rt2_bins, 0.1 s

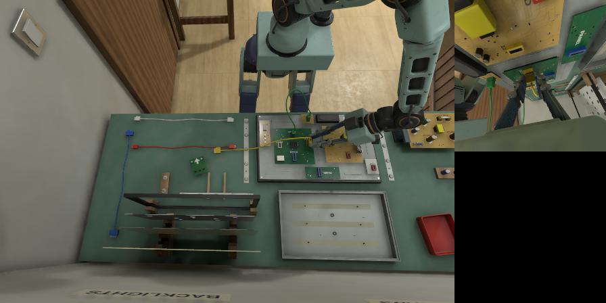R 370 110 71, -2 -68 -74, 100 -2 -1, 23. Base. Camera 732 -148 880, -36 -7 -93, -4 100 -5

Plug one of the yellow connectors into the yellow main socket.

0 128 128 129 128 128 128 229 128 128 128
